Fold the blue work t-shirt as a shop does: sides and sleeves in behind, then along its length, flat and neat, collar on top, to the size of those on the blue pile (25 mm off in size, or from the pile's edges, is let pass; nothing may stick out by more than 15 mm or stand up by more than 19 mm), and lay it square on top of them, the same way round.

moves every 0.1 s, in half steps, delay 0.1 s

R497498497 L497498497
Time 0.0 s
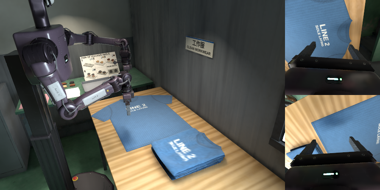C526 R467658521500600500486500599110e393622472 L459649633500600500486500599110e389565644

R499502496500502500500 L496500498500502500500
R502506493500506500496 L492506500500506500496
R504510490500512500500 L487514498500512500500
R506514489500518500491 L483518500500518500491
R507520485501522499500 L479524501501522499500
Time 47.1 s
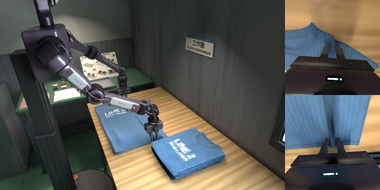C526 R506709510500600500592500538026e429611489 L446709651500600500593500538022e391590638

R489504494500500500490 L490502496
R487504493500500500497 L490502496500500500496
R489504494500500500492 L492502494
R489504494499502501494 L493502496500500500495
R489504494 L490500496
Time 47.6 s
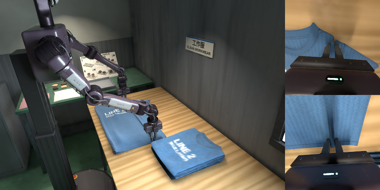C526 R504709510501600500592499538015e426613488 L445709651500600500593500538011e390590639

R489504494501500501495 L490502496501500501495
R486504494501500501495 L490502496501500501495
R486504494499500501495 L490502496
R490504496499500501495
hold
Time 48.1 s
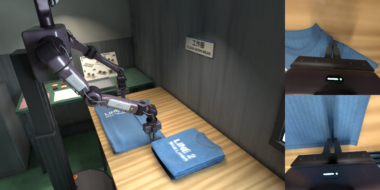C526 R503709509500600500593500538004e424614488 L444709650500600500593500538004e389590640

hold
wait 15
L494502497500500500497
hold
hold
hold
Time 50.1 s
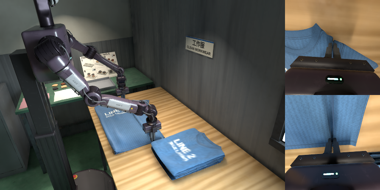C526 R503709509500600500593500538004e424614488 L443709650500600500592500538003e388590640

hold
hold
hold
R493504496500500500497
hold
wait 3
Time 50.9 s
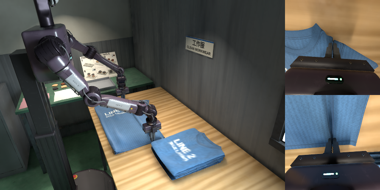C526 R503709509500600500593500538003e424614488 L443709650500600500592500538003e388590640

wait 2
R492498494 L493496496
R489492494 L490490496
R487484493 L487482495
R486474491 L486474494
R483468488 L482466493
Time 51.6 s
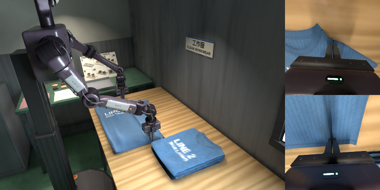C526 R501707508500600500593500538003e419617487 L442707650500600500593500538003e385587643

R480464488501500501500 L479462492
R476462487 L475460491
R473460484 L472458488
R471458484 L468456487
R466458482 L468456487
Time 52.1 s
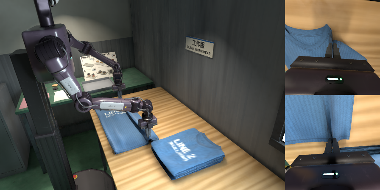C526 R496698506500600501592500538003e411620484 L436698648500600500593500538003e377582649

R464458482 L466458485
R464460482 L462460484
R462462484 L461460482
R461464482 L461460482
R461462482 L461462482
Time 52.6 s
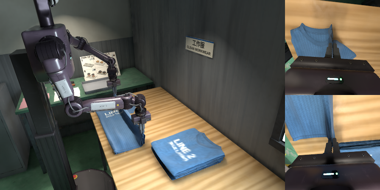C526 R485685501500600500593500538003e397623477 L425685644500600500593500538003e364571654

R461462482 L461462482
R461464482 L461462482
R461464482 L461462482
R462462481 L461462482
R464462482 L461462482
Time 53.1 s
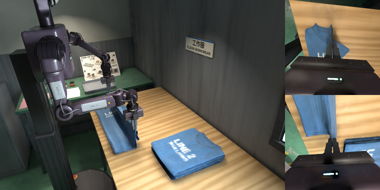C526 R474675497500600500592500538003e387624471 L415675639500600500592500538003e355562657

R461464482 L462462484
R461464482 L462462484
R461464482 L461462482
R461464482 L459464481
R461464479 L459464481
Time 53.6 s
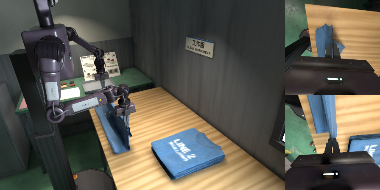C526 R464664493500600500592500538003e378623465 L404664635500600500593500538003e346551656

R461464479 L461464482
R459466481e471492487 L461464482
R461468482e469492488 L461466482
R464472482e473490487 L462470484
R468476484e478490488 L466474485
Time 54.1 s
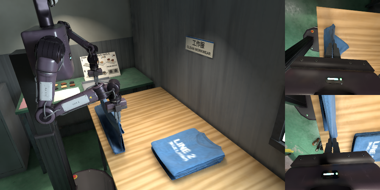C526 R453655488500600500593500538003e369620461 L393655630500600500592500538003e338540654

R473480487 L473478487
R479482490 L478482488
R483486491 L483488491
R487490493 L487490493e489496494
R492494494
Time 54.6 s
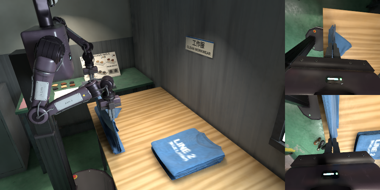C526 R447650486499600500592500538003e364618458 L387650628500600500592500538003e333535651

L496496498501500501500
hold
hold
R500500497
hold
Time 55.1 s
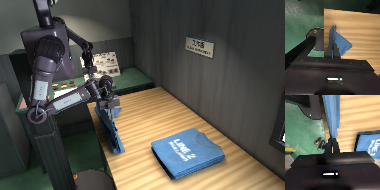C526 R446650485499600500592501538003e364618458 L387650628499600500593501538003e333535651

R500502497
hold
hold
hold
hold
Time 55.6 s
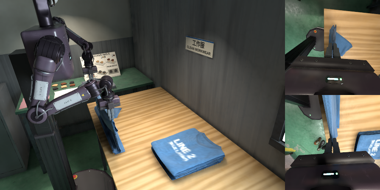C526 R447650485499600500592501538003e364618459 L387650628499600500593501538003e333535651

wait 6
R501502499 L501502499
R506506500 L507504502
R510508502 L511506503
R511510503 L514508503
R513514505 L517510503
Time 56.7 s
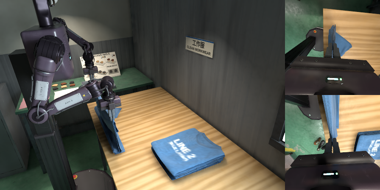C526 R448651486499600500592501538003e366618459 L389651629499600500593501538003e335538653

R517516506499500499500 L520512506500500497500
R520518506 L521516508
R521520508 L522518509
R524524510500500500500 L525520509500500500500
R525526509499500501500 L528524509500500503500
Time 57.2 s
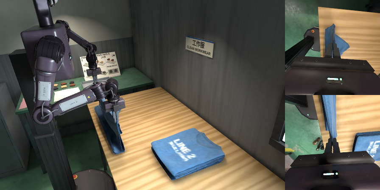C526 R454657489499600499592501538003e372620461 L395656631500600500593500538003e340544655

R527526508500502503500 L529526511500500503500
R528526509500502503500 L529526511500500503500
R528526509499500501500 L528526509
R525528509499500501500 L527526508499500501500
R525528509500500503500 L525526509499500501500
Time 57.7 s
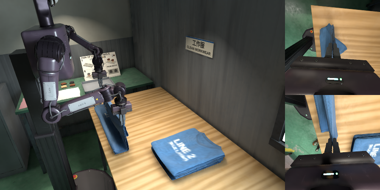C526 R462665492497600498593504537003e380622465 L404664634498600499593503538003e348554657

R527526508 L527526510500500503500
R528526509499500501500 L528528509500500503500
R528528509 L528528509500500503500
R527528508500500503500 L528526509500500503500
R525526509500500503500 L525526509
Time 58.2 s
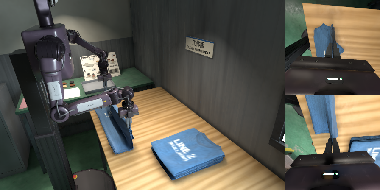C526 R470673495494600497593506537003e388624469 L412672638495600498593506537003e357563656

R525526509 L525526509500500503500
R525526509499500501500 L527528510
R527526508498500504500 L528526509500500503500
R527528508498500504500 L528526509498500504500
R525528509498500504500 L528526509498500504500
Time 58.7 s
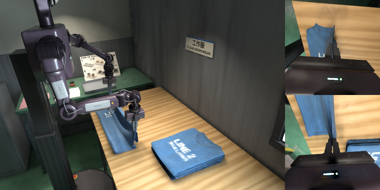C526 R477680498491600496592510537003e396623473 L419679641492600497592509537003e363570655

R525526509 L525528509498500504500
R525526509498500504500 L525526509498500504500
R525526509 L525526509498500504500
R527526508498500504500 L525526509498500504500
R527528508498500504500 L525528509498500504500
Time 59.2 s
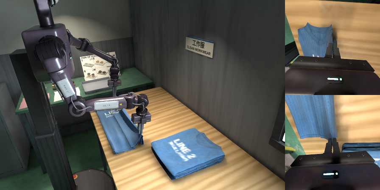C526 R486689501487599494592514537003e408621479 L428688644487599494592514537003e376579650

R525526509498500504500 L525528509500498503500
R525526509 L527526508500498503500
R524528508498500504500 L525528509500500506500
R522528506497500506500 L525528509498500507500
R522526506497500506500 L522526506497500506500
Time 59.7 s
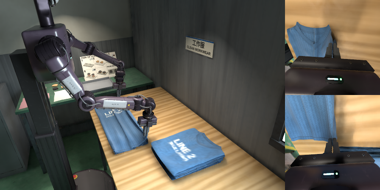C526 R493697504482598493591520536003e421616485 L435697647483598492591519537003e390586641

R520524506498500504500 L520522506498500504500
R517520506498500504500 L514522506500500506500
R513516505 L510520502500500506500
R510510502499498501500 L499520496500498503500e561516431
R507508499 L494514497501498501500e541512444
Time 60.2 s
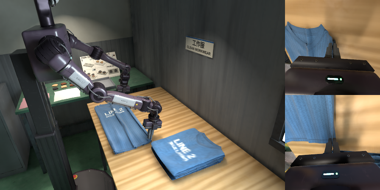C526 R499704507478597491590524536003e435606490 L441705649478597490590525537003e407591625

R503504500499500501500 L508496506501502501500
R500502500e554446510 L517488506
Re548448504 L506494500e507498493
R494494494501500501500 Le500496506
hold
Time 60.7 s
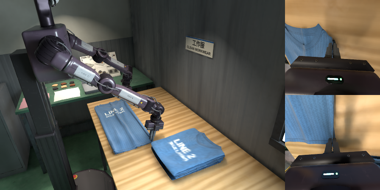C526 R501706507477597490590525536003e446595491 L443706650476597491590525536003e412591619

hold
hold
L493496496499500501500
hold
Re506492503
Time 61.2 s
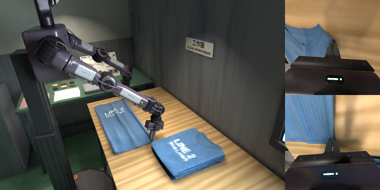C526 R501706507476597490589526537003e445595491 L443706651476597490590526536003e412592618

R492494497 L494494494
Re504494502
hold
hold
Re503496500
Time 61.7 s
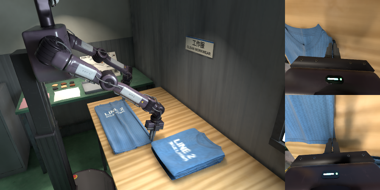C526 R500706507476597490589526537003e447594492 L443706650476597490590526536003e412592618

hold
hold
hold
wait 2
R494494497501502499500e488522484 L496494496501500499500e500490514
R497494497502500496500e478540474 L497494497503500497500
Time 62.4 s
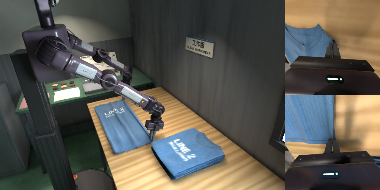C526 R501706507476597490590525536003e447595491 L443706650476597490590526536003e411591620

R497494497502500496500e475538480 L499494499503500494500
R499494499503500494500e479526490 L501494499503500494500
R501494501503500494500e485516495 L501492501503498494500
R501494501503500494500e490510498 L501494499503500494500
R501494501503500494500 L503494500503500494500
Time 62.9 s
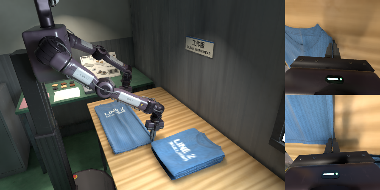C526 R502706508481598492591521537003e440603487 L445706651481598493591520537003e409587627

R503496500503500494500 L504494499503500494500
R503498500503500494500 L503494500503500494500
R503496500502500496500 L501496499502500496500
L499496499
hold
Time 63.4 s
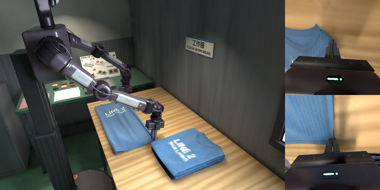C526 R504706509485599494591516537003e438605486 L446706652485599494591516537003e407585630

hold
R496494496
hold
hold
L493494496
hold
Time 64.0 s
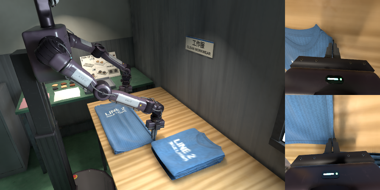C526 R504705509485599494591516537003e438605486 L446706652485599494592516537003e406585631

hold
hold
R494496497501500499514 L497496497501500499514
R494496497501500499509 L497496497501500499509
R496498496500500500500
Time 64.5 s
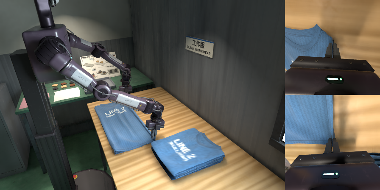C526 R504706509486599494592515537003e437606486 L446705652486599495592515537003e406585632

R497496497
hold
L496498496
hold
hold
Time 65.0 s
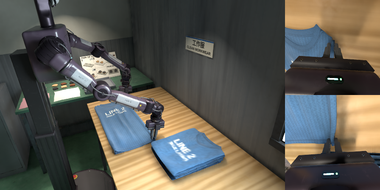C526 R504706509485599494592516537012e438605486 L446705652486599495592515537012e406585632

hold
hold
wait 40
R497496497501500499508 L497496497500500500508
R500494500502500496500 L501494499500498497500
R503492500503500494516 L504492499502498493516
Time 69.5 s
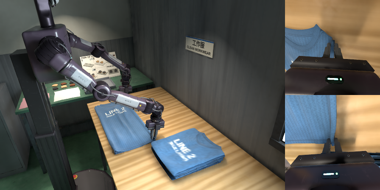C526 R504705509487599495592514537012e437606485 L447705652487599495591514538012e406585632

R507490502503500494500 L507490502503500492500
R508488503503500492509 L508490503504500493524
R510486504504500490500 L511486503504500493500
R507484502503500492506 L510482502503500492507
R508478503503500494500 L508478500502500493500
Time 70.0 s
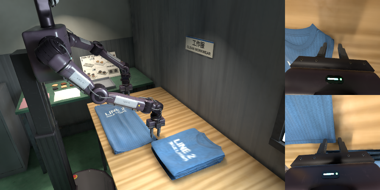C526 R508702510494600497593506537041e433609484 L450703653494600498592506538042e402581637

R504474502502500496505 L504472502502500496505
R501472499 L500470500502500496500
R497468497502500496507 L497468497502500496506
R494464497 L496464496502500496500
R493464498503500497505 L497462494503500497505
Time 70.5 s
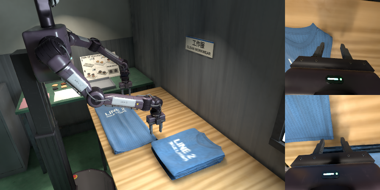C526 R508694511498600499593503537053e428613482 L451695654498600499592502538053e396575644

R493466501503500497500 L495466491501500499500
R487470504501500499504 L496468487500500497504
R484470510 L493470481
R478472515500500500504 L494470473500500500505
R473474518 L494472464500500500500
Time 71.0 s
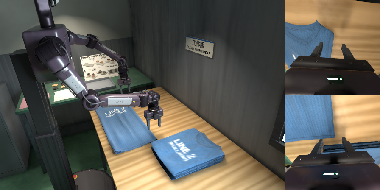C526 R505686513499600500593501537066e422617482 L450686650500600500592500538067e391570649

R471478519500500497503 L494476464501500499503
R471484519 L492482466
R478490515 L495488474
R491494505 L499494487
hold
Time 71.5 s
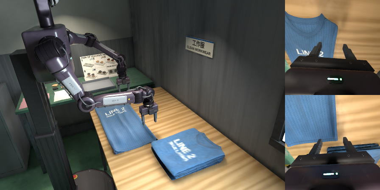C526 R499682518501600500593499537069e416619483 L449682643500600500592499538070e389568650

hold
hold
hold
R494498497
L499498499
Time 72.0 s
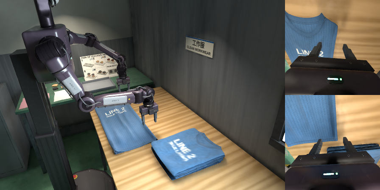C526 R499682518500600500593500537069e416619482 L449682643500600500592500538070e389568650

hold
hold
R500498497
hold
B500497506
B500493516
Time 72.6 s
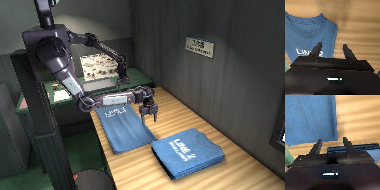C526 R499682518500600500593500538069e416619482 L449682643500600500592500538070e388568650

B499488527
B499484537
B499479546
B499475555
B499472562
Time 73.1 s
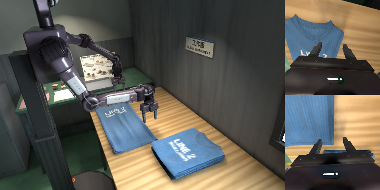C526 R501682529500600500587500550069e424619482 L434682646500600500586500551070e371568643

B500470568
B500468572
B500467575
B500466577
B500466576
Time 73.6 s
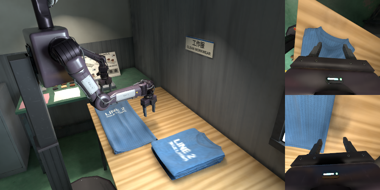C526 R500682551500600500570500572069e439619486 L403682645500600500569500572070e343568625

B499468574
B499469570
B499471565
B500474559
B500478551
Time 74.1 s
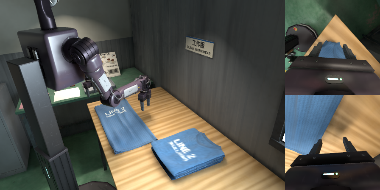C526 R492682571500600500548500588069e451619492 L374682636500600500547500588070e322568601

B499481542
B499486533
B500491522
B500495511
hold
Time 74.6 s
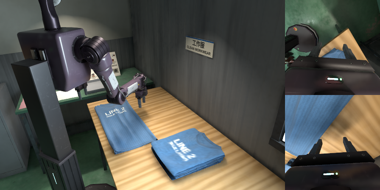C526 R487682581500600500536500593069e456619496 L361682629500600501535499594070e315568590

hold
hold
hold
L503496494
R500500497500498500500 L509498489500498500500
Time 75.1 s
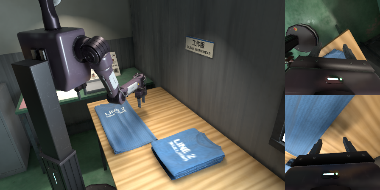C526 R487682581501600500536500593069e456619496 L361682629500600500535500594070e315568590

R497502497500496500500 L515498483500494500500
R496504496500492500500 L522498474500492500500
R494506494500490500500 L528498465500490500503
R493508496500488500500 L535500456500488500500
R490510496501486501500 L541502450500486500500
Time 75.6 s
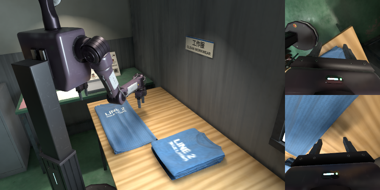C526 R486683580501600500530500596069e456619495 L367682623500600500528500596070e315570590

R490510496501484501500 L548502446500484500497
R490512496500484500503 L549502442500482500495
R490512496500484500500 L549504442500480500500
R490510496500484500500 L549504442500482500500
R489510497500484500500 L548506440500482500500e534516506
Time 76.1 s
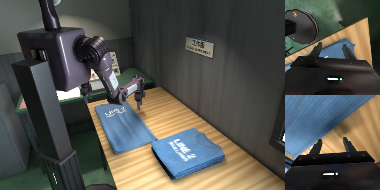C526 R483687580500600500515500599072e456619495 L380684608500600500511500599068e320574590

R489512497500482500495 L548506440500482500500
R490512496500482500500 L547506442500482500500
R490510496501484501500 L547506442500482500503
R487510495501484501505 L545508440500482500500
R487512495500482500500 L545508440500482500500
